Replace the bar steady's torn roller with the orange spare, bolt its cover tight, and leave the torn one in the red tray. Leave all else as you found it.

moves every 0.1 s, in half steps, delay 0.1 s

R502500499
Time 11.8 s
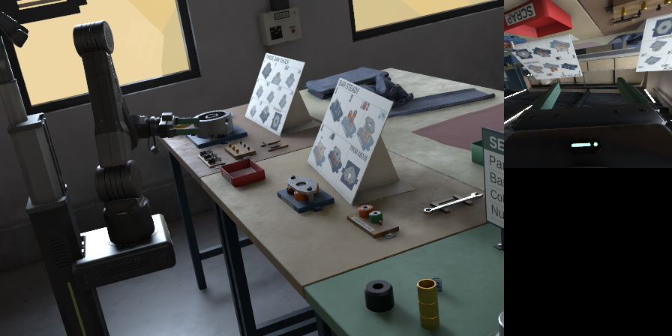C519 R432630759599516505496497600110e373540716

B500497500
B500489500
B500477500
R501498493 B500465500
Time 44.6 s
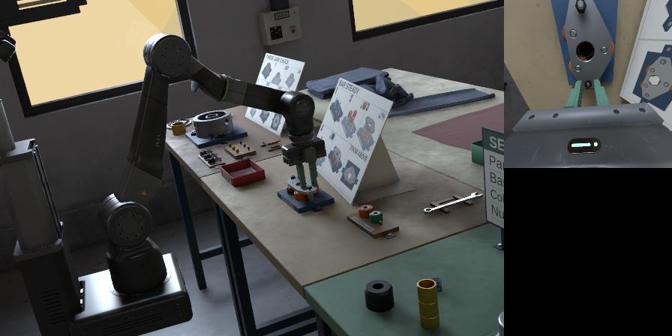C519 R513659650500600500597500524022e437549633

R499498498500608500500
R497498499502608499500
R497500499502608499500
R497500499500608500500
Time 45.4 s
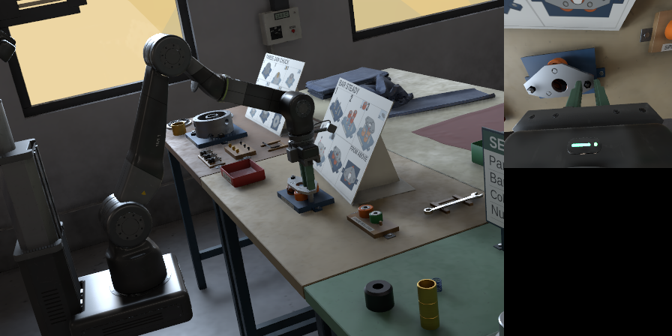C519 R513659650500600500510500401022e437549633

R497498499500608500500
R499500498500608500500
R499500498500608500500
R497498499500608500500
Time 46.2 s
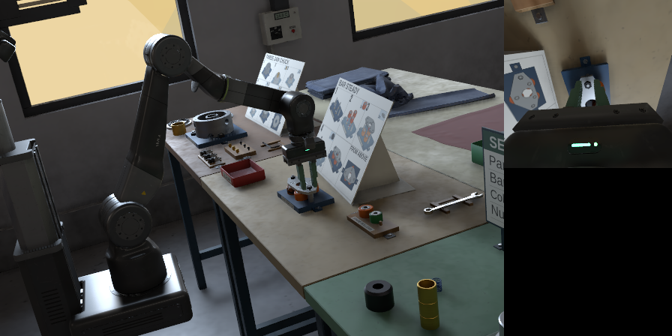C519 R513659650500600500401500484022e437549633

R497498499500608500500
R499498498500600500500
R500498500500562500500
R497500499500524500500
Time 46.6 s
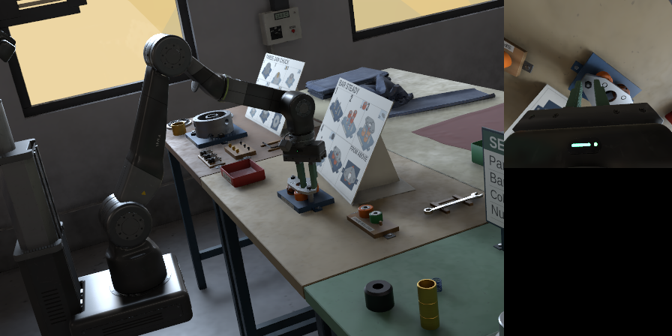C519 R513659650500600500417499555022e437549633

R497500499
R497498499499500498478
hold
hold
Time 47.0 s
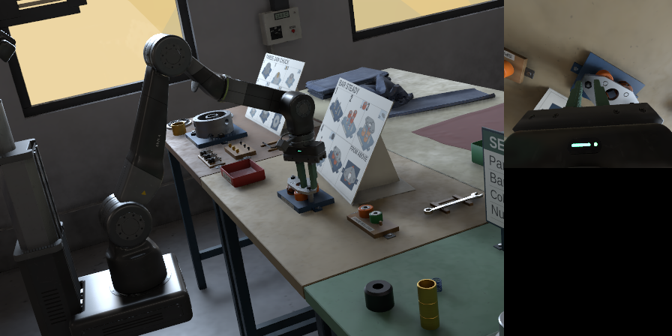C519 R513659650500600500419500559022e437549633

hold
hold
hold
R499500498500492500500
R499500498500456500500
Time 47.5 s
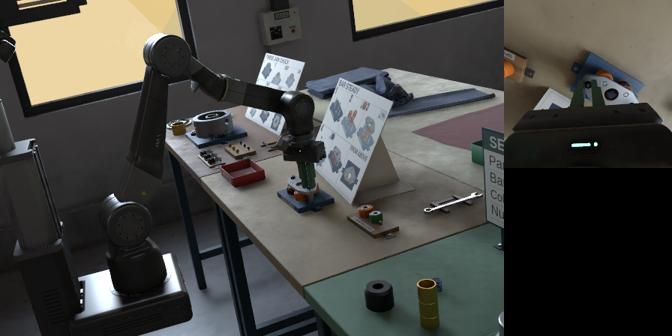C519 R513659650500600500419500559012e437549633

R499498498500416500500
R499498498500398500500
R499498498500394500500
R497498499500394500500
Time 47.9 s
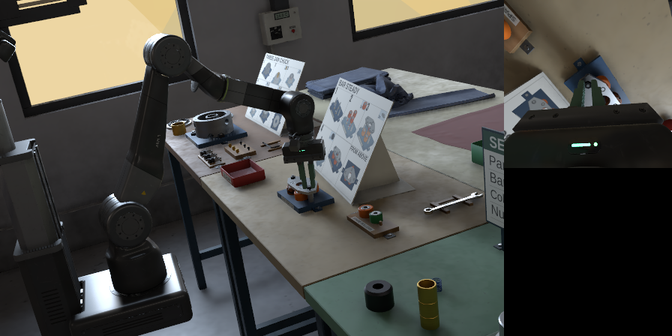C519 R513659650500600500401500511012e437549633

R497498499500394500500
R497498499500394500500
R497498499500392500500
R497498499500392500500
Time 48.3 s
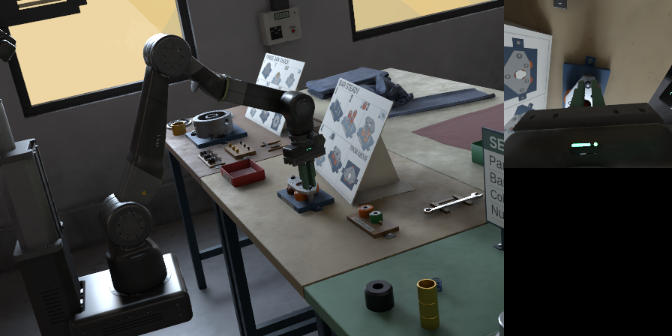C519 R513659650500600500429500430012e437549633

R497498499500394500500
R497498499498394501500
R497498499498394501500
R496498497500394500500
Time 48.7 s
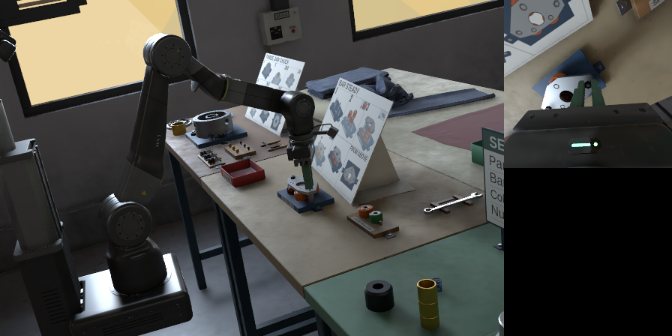C519 R513659650500600500500500400012e437549633

R496498497500394500500
R496498497498394501500
R496498497498394501500
R498498496500394500500
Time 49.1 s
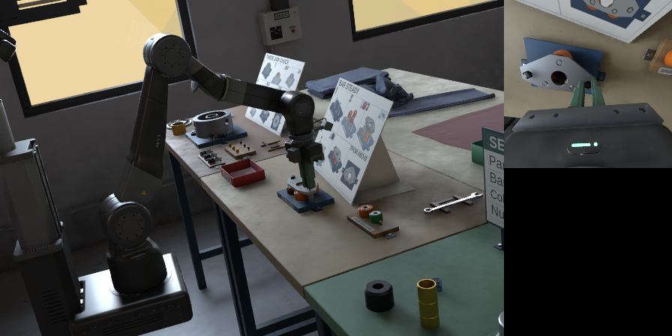C519 R513658650500600500571500430012e437549633

R498498496500394500500
R498498496500392500500
R498498496499392498500
R498498496499394498500
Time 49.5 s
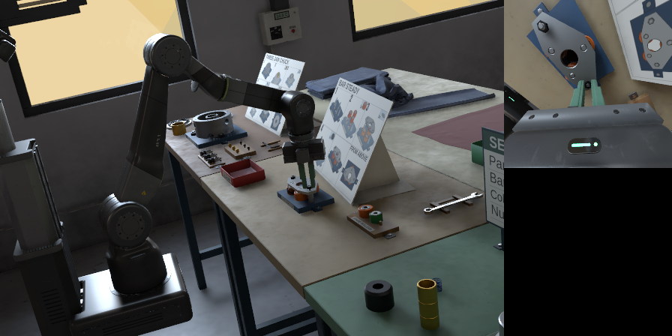C519 R513658650500600501600500502012e437549633

R498498496497394499500
R498498496498394501500
R498498496500394500500
R498498496500394500500
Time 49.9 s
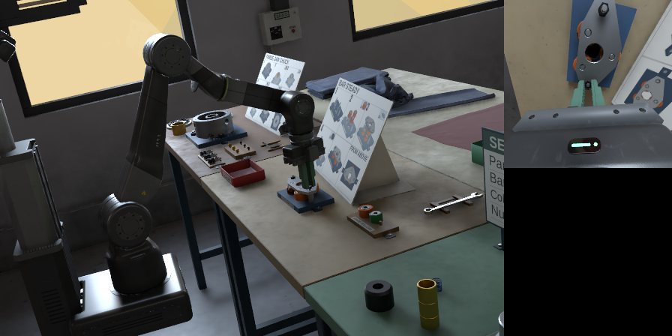C519 R513658650499600500569500572012e437549633

R501498497500400500500
R499494498500438500500
R499492498499478498500
R499492498
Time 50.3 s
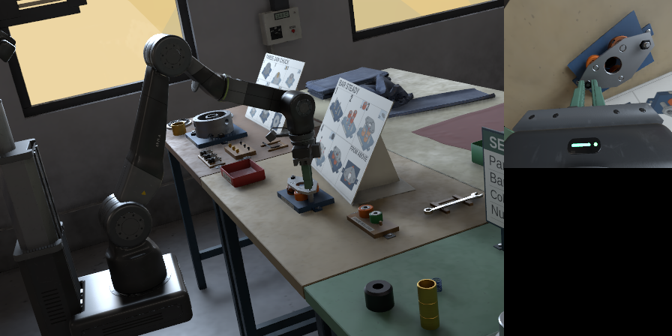C519 R513658650499600500520500598012e437549633

hold
hold
hold
R498486496500502500500
R497474490500510500500
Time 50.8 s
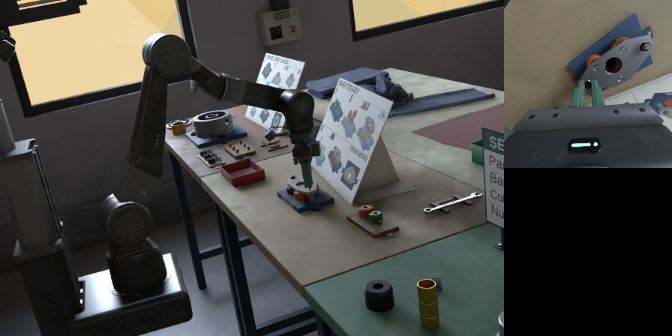C519 R513657650500600500519500598012e436549633

R489472467502536499500
R479478443500564500500
R474496425500582500500
R475520423500586500500
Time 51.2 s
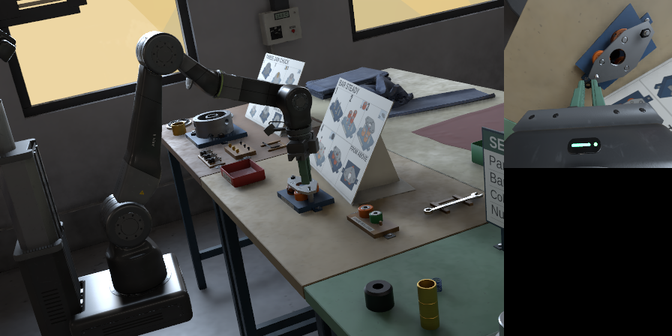C519 R511652643500600500543500590012e432547629

R480552441500566500500
R485572463498542501500
R493572483498520501500
R497560495
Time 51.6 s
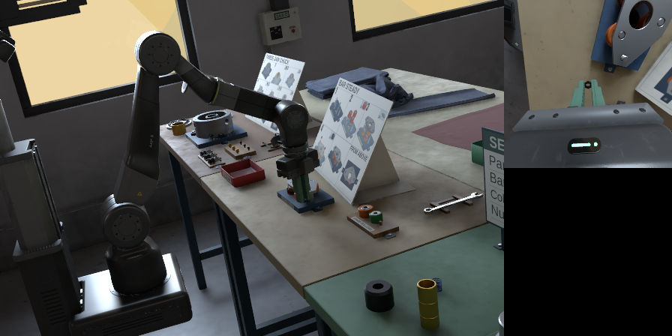C519 R507662631500600500581500559012e434547626

R497542499
R497524499502500499512
R497508499
hold
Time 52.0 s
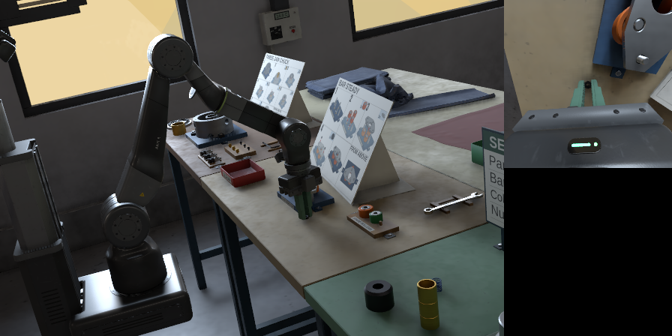C519 R507672630500600501583500556012e440550627

hold
hold
hold
R500486500
R498468501499502498500
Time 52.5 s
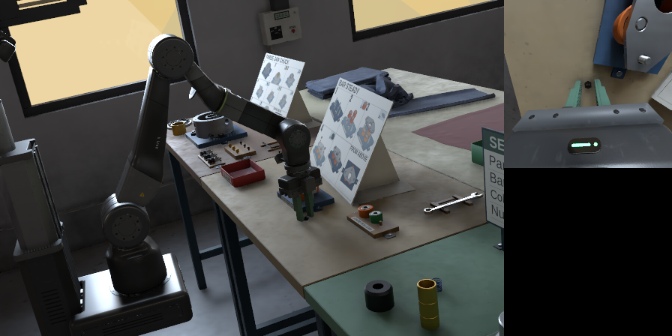C519 R507672630500600501582500557024e440550627

R496440502499506498500
R497420506500516500500
R499420519500548500500
R497434533500580500500
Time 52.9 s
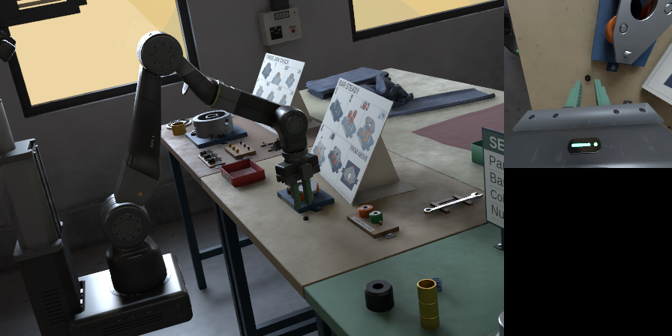C519 R507661630500600500586499552024e433546625

R496452540500596500500
R496466543501600502500
R496480543501600502500
R495486541500602500500
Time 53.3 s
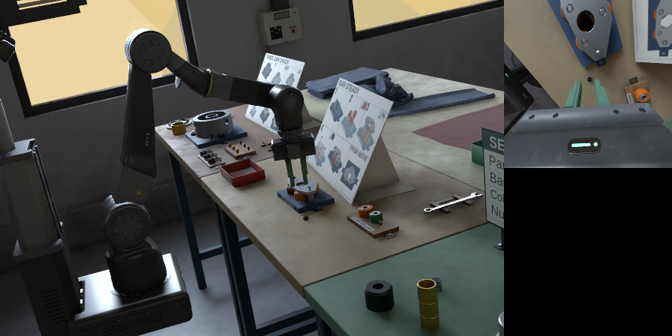C519 R506650638500600500599500489024e427544626

R495490541500602500500
R495492541500602500500
R496496540502602499500
R497496542502604499500
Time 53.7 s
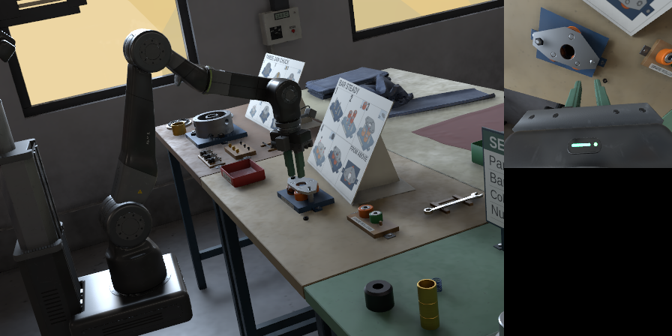C519 R505648648500600499564500423024e426544629

R495498541500604500500
R495500541500602500500
R495500541502602499500
R495500541502602499500
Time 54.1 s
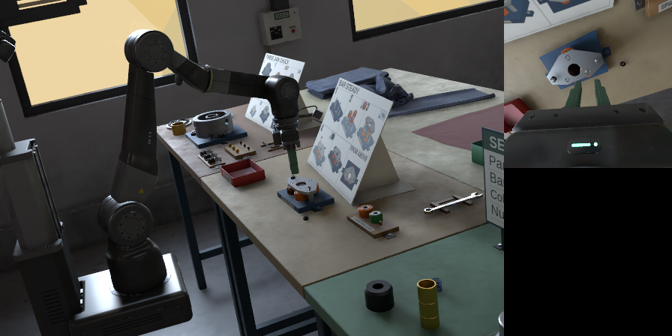C519 R505647658500600499484499401024e427545633

R495500541502602499500
R496502540500602500500
R496504540500602500500
R495506541502602499500
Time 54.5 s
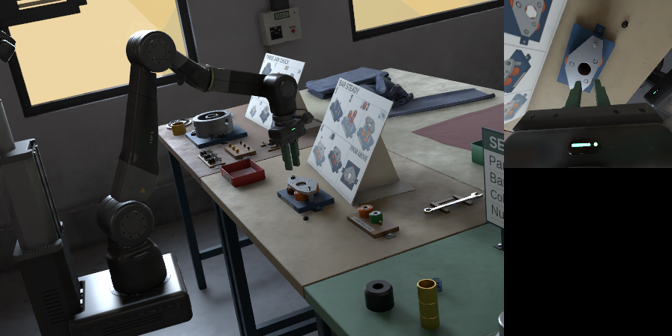C519 R504648667500600499420499439024e428547637

R495510541502602499500
R495516539502596499500
R497520529500570500500
R497518515500540500500
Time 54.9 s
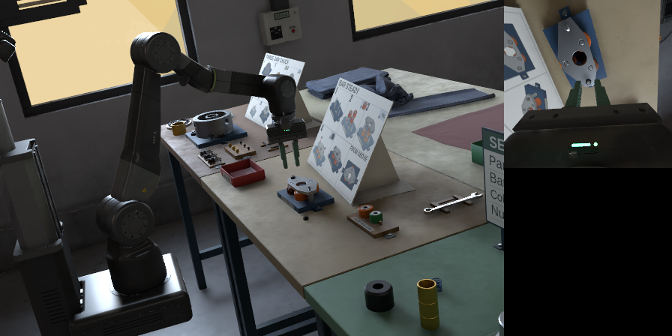C519 R503650675500600500400500500024e429548641

R498512505502518499500
hold
hold
hold
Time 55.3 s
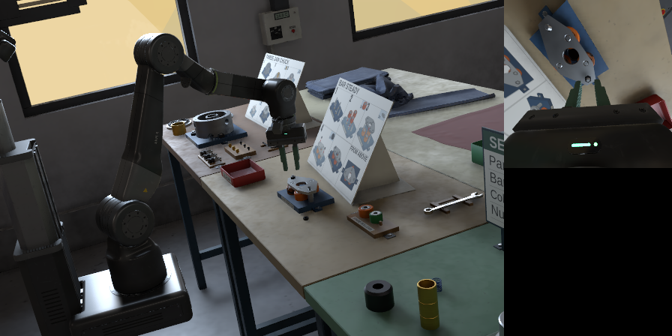C519 R503653677500600500402500519024e430549643

hold
R498506496
R498514496
R497520499
R497522499
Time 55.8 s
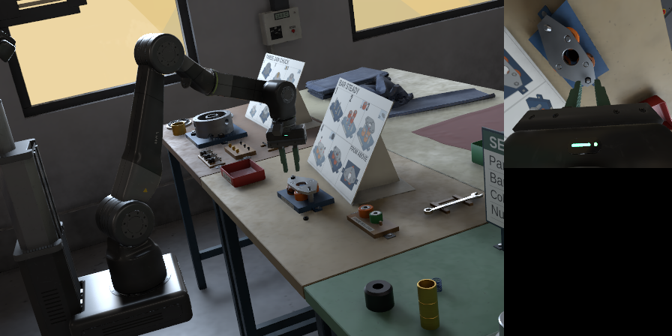C519 R503655677500600500402500519024e431550643

R497520499
R499516498
R499508498
hold
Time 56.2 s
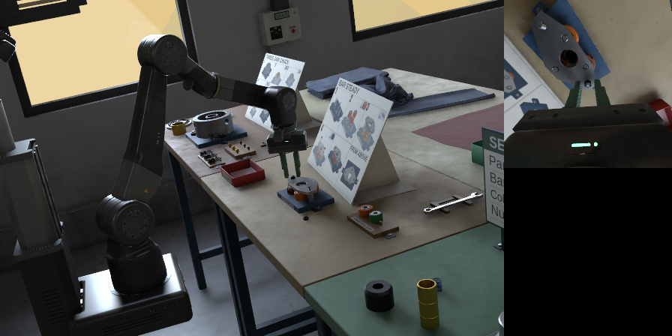C519 R503659677500600500402500518024e433550644

hold
R497498499500500500476
hold
hold
R499498498
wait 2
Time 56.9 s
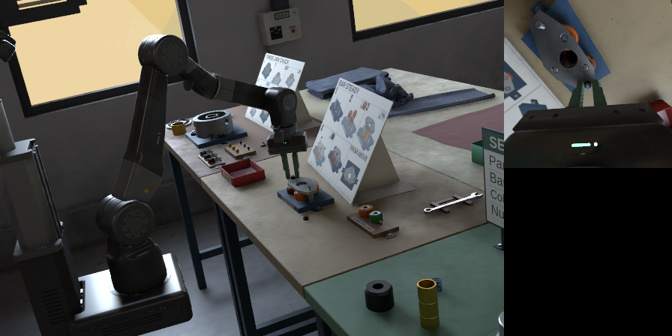C519 R503660677500600500402500518012e433551644

hold
hold
R499498498500456500500
R499498498500414500500
R499498498500398500500
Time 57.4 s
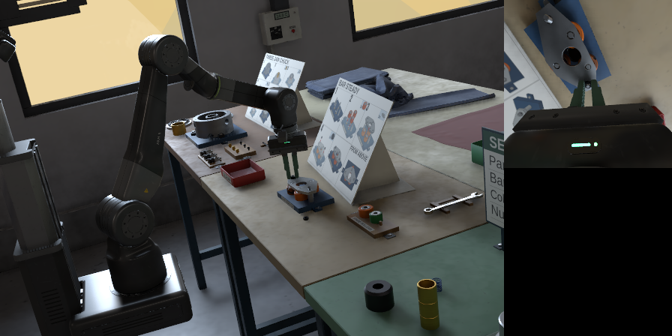C519 R503660677500600500400500497012e433551644

R499498498500398500500
R499498498500396500500
R499498498500396500500
R499498498500396500500
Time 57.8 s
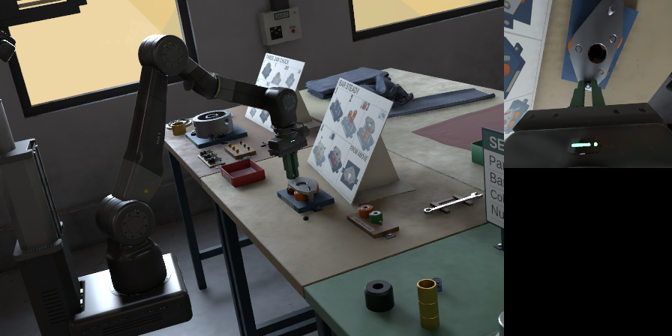C519 R503660677500600500437500422012e433551644

R499498498500396500500
R499498498500396500500
R499498498500396500500
R499498498500396500500
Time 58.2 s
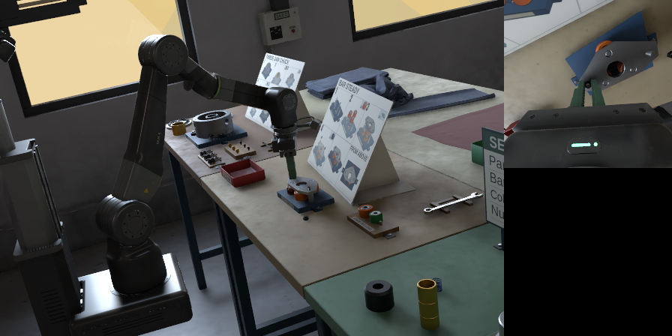C519 R503660677500600500500500400012e433551644

R499498498500398500500
R499498498500398500500
R499498498500396500500
R499498498500396500500
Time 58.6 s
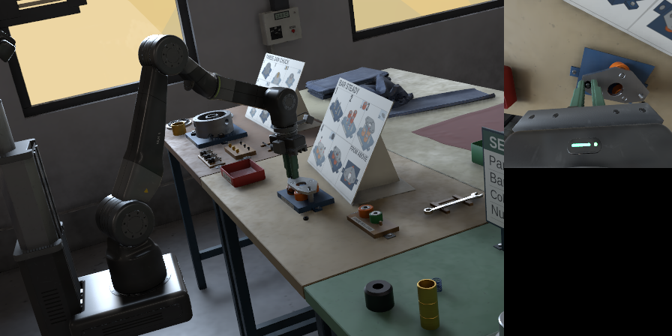C519 R503660677500600500570500428012e433551644

R499498498500396500500
R499498498500396500500
R499498498502396499500
R499498498502396499500
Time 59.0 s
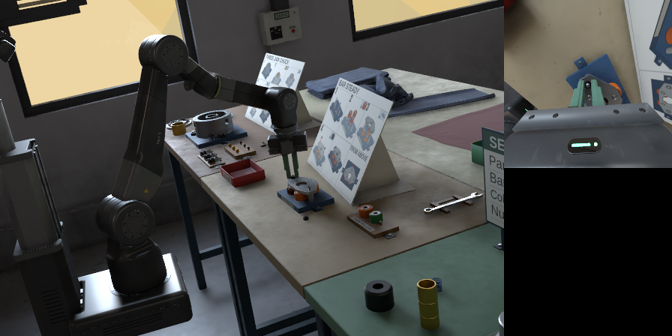C519 R503660677499600500600501497012e433551644

R499498498500398500500
R499498498499398498500
R499498498500396500500
R499498498500396500500
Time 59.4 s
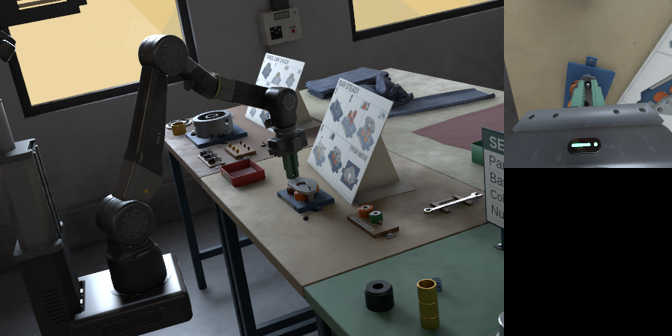C519 R503660677500600500574500568012e433551644

R499498498502396499500
R499498498502396499500
R499498498500404500510
R499498498500440500500
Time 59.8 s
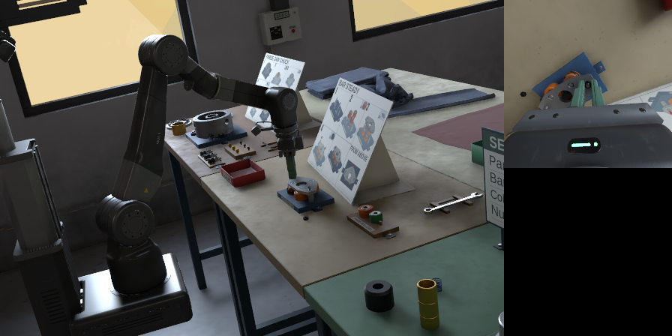C519 R503660677500600500506500600012e433551644

R499498498500478500500
hold
hold
hold
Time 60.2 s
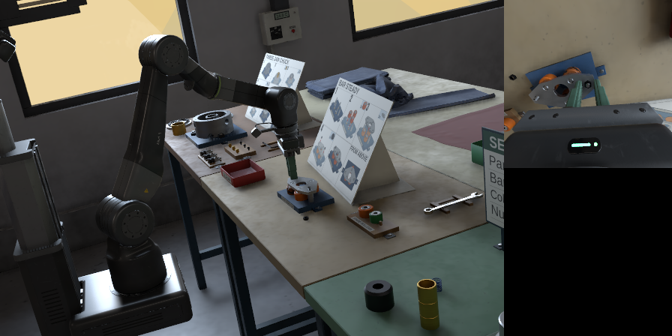C519 R503659677499600500488500599022e433551644

R497498499502508499500
R497498499502544499500
R496498497500584500500
R498500496500604500500
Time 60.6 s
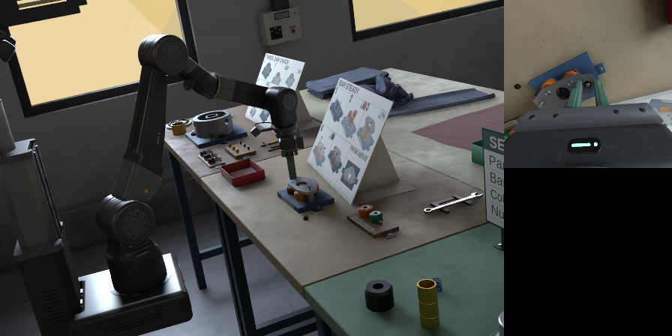C519 R503659677500600501510499599022e433550644

R499498498500608500500
R499498498500608500500
R497498499500608500500
R497498499500608500500
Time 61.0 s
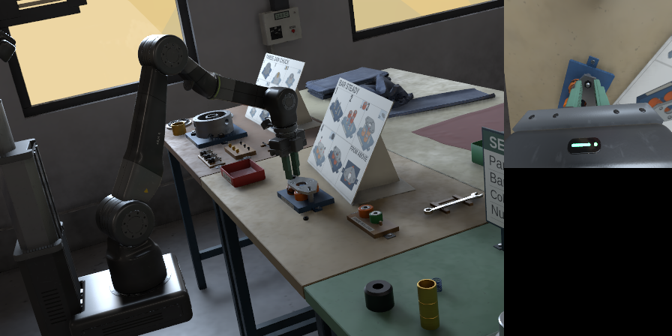C519 R503659677500600500579500562022e433550644

R499498498500608500500
R499498498500608500500
R499500498500608500500
R497500499500608500500
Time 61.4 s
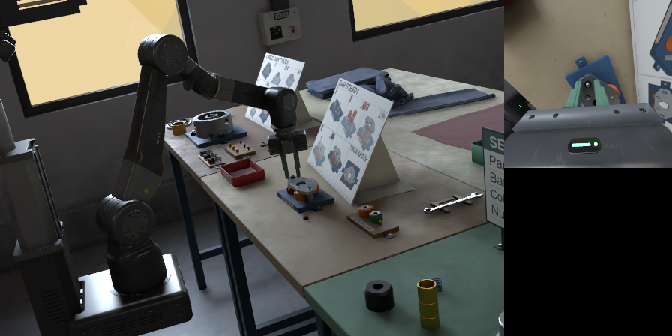C519 R503659677500600500599500486022e433550644

R497498499500608500500
R497498499500608500500
R499498498500608500500
R499498498500608500500
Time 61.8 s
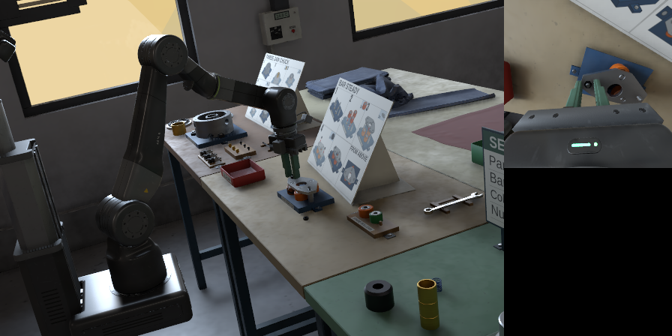C519 R503660677500600500559500419022e433550644

R499498498500608500500
R496498497502608499500
R496498497502608499500
R499498498500608500500
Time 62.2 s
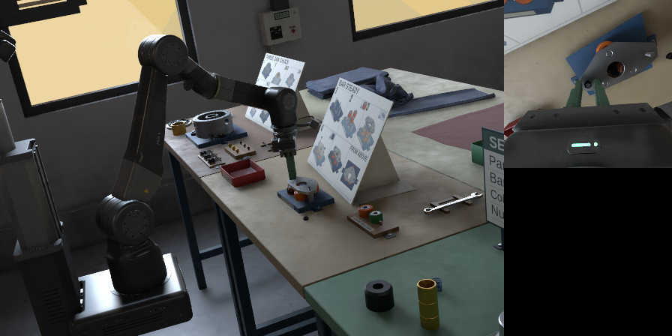C519 R503659677500600500482500402022e433550644

R500500500500608500500
R499500498500608500500
R496498497500608500500
R497498499500610500500
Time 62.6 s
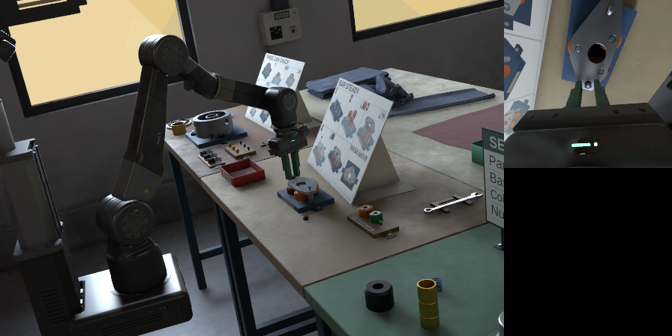C519 R503660677500600499417499444022e433551644

R497498499502610499500
R499498498502608499500
R498498496500600500500
R499498498500564500500
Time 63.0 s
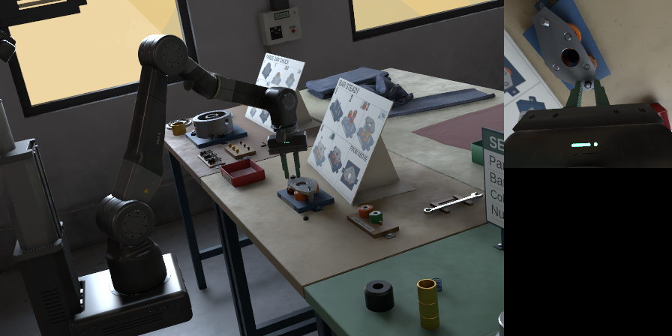C519 R503659677500600500402500521022e433550644

hold
hold
R497498499500500500478
hold
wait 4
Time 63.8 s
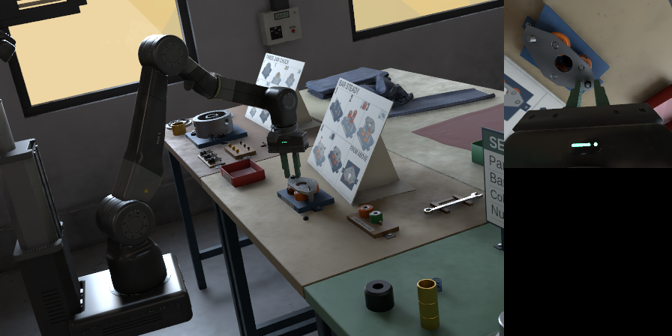C519 R503659677500600500408500540022e433550644

hold
hold
hold
hold
R498498496499454498500
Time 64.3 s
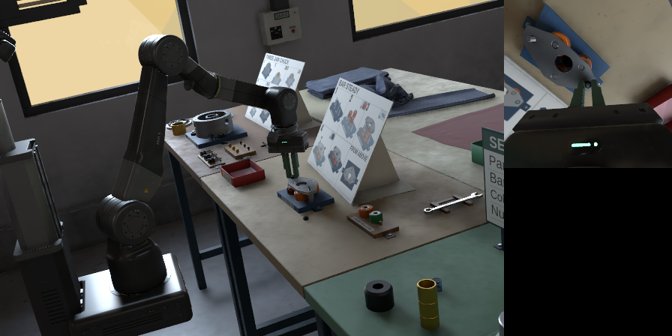C519 R503659677499600500408499540012e433551644

R498498496500410500500
R499498498500394500500
R499498498500392500500
R499498498500392500500
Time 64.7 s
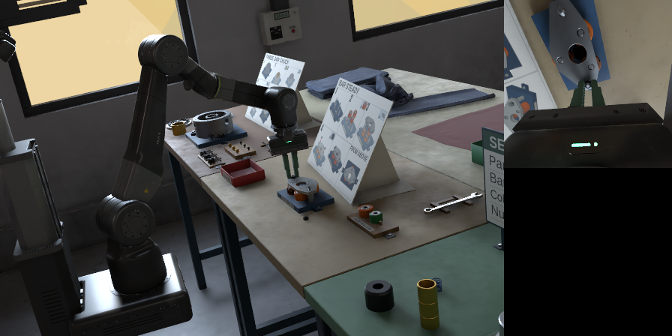C519 R503659677500600500405500469012e433550644

R499498498500392500500
R499498498500392500500
R499498498500392500500
R499498498500392500500
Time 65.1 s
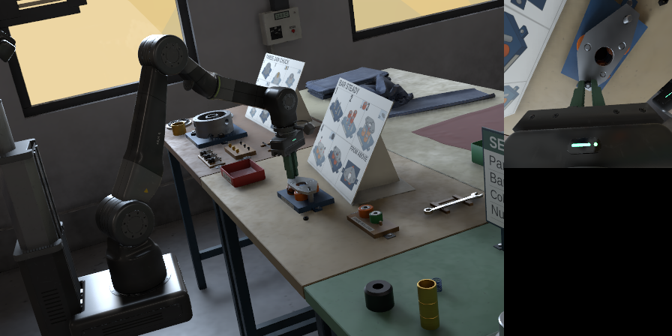C519 R503659677500600500448500415012e433550644

R499498498500392500500
R499498498500392500500
R499498498500392500500
R499498498500392500500
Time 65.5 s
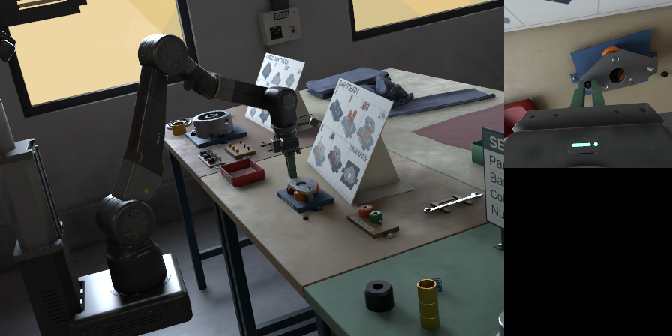C519 R503659677500600500535500406012e433550644

R499498498500392500500
R499498498500392500500
R499498498500392500500
R499498498502392499500
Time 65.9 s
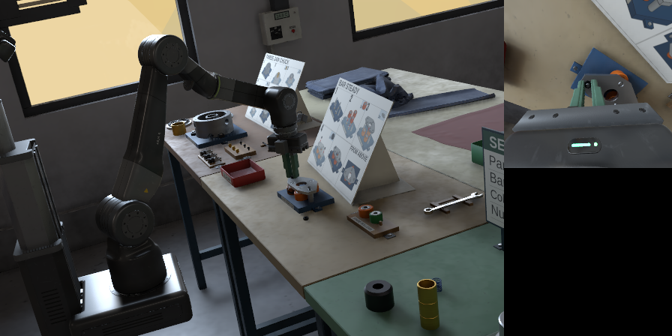C519 R503659677500600500592500460012e433550644

R499498498500392500500
R499498498500392500500
R499498498500390500500
R499498498500392500500
